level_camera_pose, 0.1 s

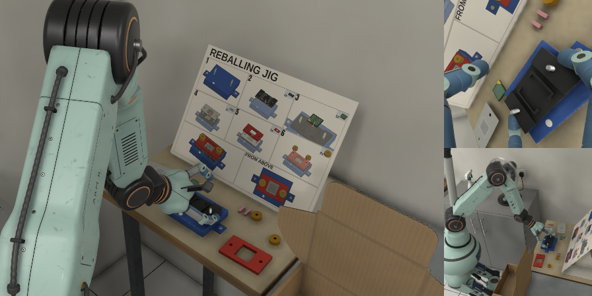R -22 754 839, 51 63 59, -38 78 -50, 96, tips 0 -46 147, 55 26 147, -55 25 147. Camera 1608, 2 59 80, 100 -4 0
R495688460551563559462578450096t500500500i500500500m500500500

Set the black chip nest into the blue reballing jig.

R495689459550563559461577450081t500501499i482496500m518496500
